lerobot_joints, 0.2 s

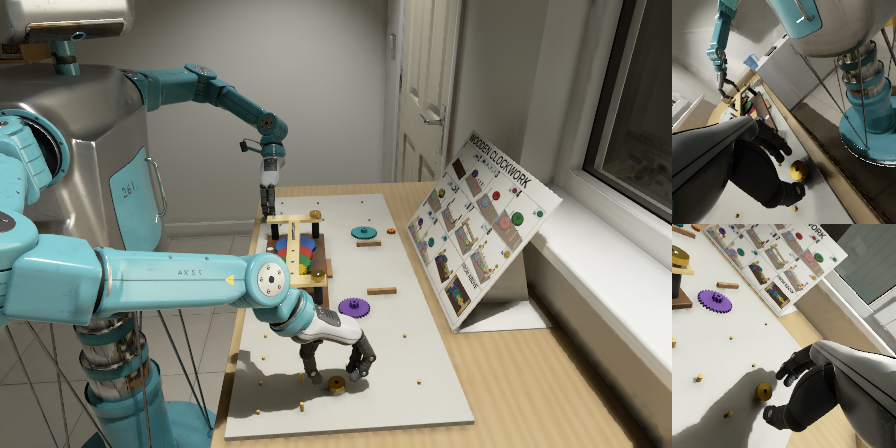R joints 104 70 -121 107 57 -35 45, 506 -352 52, 0 0 -100, 98 18 0, 39, tips 15 20 124, 24 74 126, 6 75 125. L joints 85 74 -101 113 114 -51 -67, 369 270 43, 0 0 -100, -1 100 0, 40, tips 15 -19 124, 24 -74 126, 6 -74 125. Torso joints 322. Base. Camera 480 -863 564, 5 89 -45, 100 -6 -1
{"right_j1.pos": 103.8, "right_j2.pos": 70.2, "right_j3.pos": -121.2, "right_j4.pos": 107.0, "right_j5.pos": 57.2, "right_j6.pos": -35.3, "right_j7.pos": 45.3, "right_grip.pos": 41, "right_thumb_x.pos": 15.4, "right_thumb_y.pos": 19.8, "right_thumb_z.pos": 124.1, "right_index_x.pos": 24.2, "right_index_y.pos": 73.8, "right_index_z.pos": 125.7, "right_middle_x.pos": 6.3, "right_middle_y.pos": 74.6, "right_middle_z.pos": 125.4, "left_j1.pos": 85.1, "left_j2.pos": 74.2, "left_j3.pos": -101.0, "left_j4.pos": 112.5, "left_j5.pos": 114.0, "left_j6.pos": -50.7, "left_j7.pos": -67.3, "left_grip.pos": 42, "left_thumb_x.pos": 15.3, "left_thumb_y.pos": -19.0, "left_thumb_z.pos": 124.1, "left_index_x.pos": 24.0, "left_index_y.pos": -74.5, "left_index_z.pos": 125.6, "left_middle_x.pos": 6.4, "left_middle_y.pos": -74.1, "left_middle_z.pos": 125.2, "t1.pos": 322.3, "forward.pos": 0.0, "left.pos": 0.0, "turn_left.pos": 0.0}

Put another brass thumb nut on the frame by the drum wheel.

{"right_j1.pos": 103.8, "right_j2.pos": 70.2, "right_j3.pos": -121.2, "right_j4.pos": 107.0, "right_j5.pos": 57.2, "right_j6.pos": -35.3, "right_j7.pos": 45.3, "right_grip.pos": 41, "right_thumb_x.pos": 15.4, "right_thumb_y.pos": 19.5, "right_thumb_z.pos": 124.1, "right_index_x.pos": 24.2, "right_index_y.pos": 73.9, "right_index_z.pos": 125.7, "right_middle_x.pos": 6.3, "right_middle_y.pos": 74.7, "right_middle_z.pos": 125.4, "left_j1.pos": 83.6, "left_j2.pos": 73.9, "left_j3.pos": -101.5, "left_j4.pos": 112.4, "left_j5.pos": 113.4, "left_j6.pos": -49.1, "left_j7.pos": -67.9, "left_grip.pos": 42, "left_thumb_x.pos": 15.4, "left_thumb_y.pos": -19.3, "left_thumb_z.pos": 124.9, "left_index_x.pos": 24.0, "left_index_y.pos": -74.5, "left_index_z.pos": 125.5, "left_middle_x.pos": 6.4, "left_middle_y.pos": -74.8, "left_middle_z.pos": 125.9, "t1.pos": 322.3, "forward.pos": 0.0, "left.pos": 0.1, "turn_left.pos": 0.0}
